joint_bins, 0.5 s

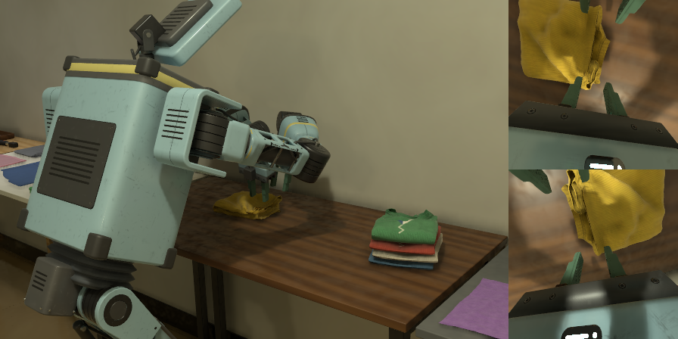R joints 92 15 -64 75 72 -97 -127, 560 -54 866, -8 17 -98, 0 99 17, 40. L joints 114 -3 -102 91 -104 89 95, 446 -65 864, 22 16 -96, 1 -99 -16, 40. Torso joints 411. Base. Camera -863 -1225 1408, 72 65 -26, 66 -75 -5

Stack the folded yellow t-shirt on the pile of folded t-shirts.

124 122 122 118 122 132 124 112 120 132 123 129 121 119 128 112 128 128 128 128
